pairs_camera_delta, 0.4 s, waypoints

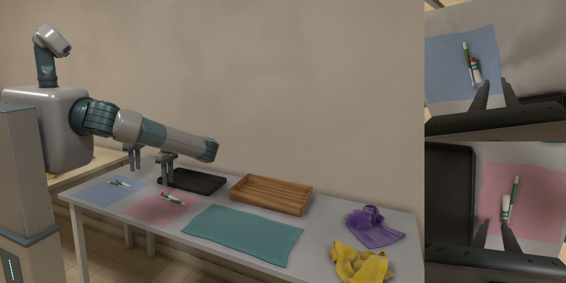R -234 211 1608, 0 96 28, -53 24 -81, 34. L -443 153 1755, -2 96 28, 52 -23 82, 34. Base. Camera 1532, 1 -96 -28

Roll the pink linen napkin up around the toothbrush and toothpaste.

R: position x=+143 y=+40 z=-40 rotation rx=-0.1 ry=+0.0 rz=-0.1 | L: position x=+152 y=+62 z=-73 rotation rx=+0.1 ry=+0.6 rz=-0.1 | base forward=+0 left=+0 turn_left=+0.0
